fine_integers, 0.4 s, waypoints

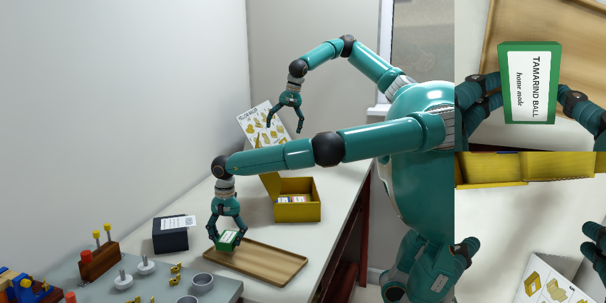R 488 -210 276, 26 2 -96, 96 10 26, 106, tips 0 -62 146, 12 61 147, -12 61 147. L 638 310 60, 2 1 -100, -98 22 -2, 48, tips 0 32 145, 12 -33 146, -12 -32 147. Base. Camera 394 1382 693, 20 -93 -30, -98 -18 -7
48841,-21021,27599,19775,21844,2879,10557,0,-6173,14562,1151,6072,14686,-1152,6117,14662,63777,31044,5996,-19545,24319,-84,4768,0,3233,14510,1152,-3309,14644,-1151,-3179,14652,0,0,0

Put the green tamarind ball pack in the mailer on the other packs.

48850,-21019,27583,19776,21844,2876,10596,0,-6267,14501,1152,6102,14691,-1151,6140,14689,51781,23013,11635,-13639,28138,-108,3294,0,2259,14322,1151,-2545,14530,-1152,-2414,14538,2,5,1
